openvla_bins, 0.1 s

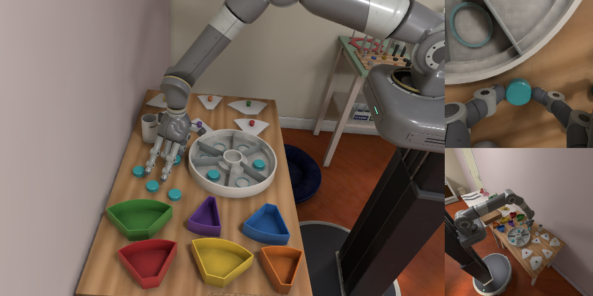R -161 28 1158, -11 78 61, -44 52 -74, 37, tips 0 -32 176, 30 116 164, 0 28 178, -30 116 164. Camera 812, 9 -76 -65

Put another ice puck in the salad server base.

129 123 124 128 128 128 36 128 128 128 128 128 128 128 128 128 128 128 128
